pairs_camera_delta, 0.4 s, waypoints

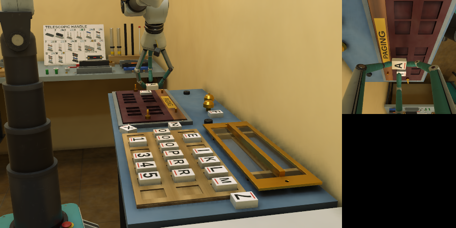R -68 -110 1333, -7 77 63, -94 -27 22, 39, tips 0 -29 199, 24 16 200, -18 10 198. Base. Camera 360, 0 -96 -29

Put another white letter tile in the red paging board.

position x=-22 y=+9 z=+68 rotation rx=+1.4 ry=-0.1 rz=+0.1 grip=-15 thumb thumb_x=+0 thumb_y=+5 thumb_z=-1 index index_x=-6 index_y=-8 index_z=-2 middle middle_x=+1 middle_y=+0 middle_z=+0
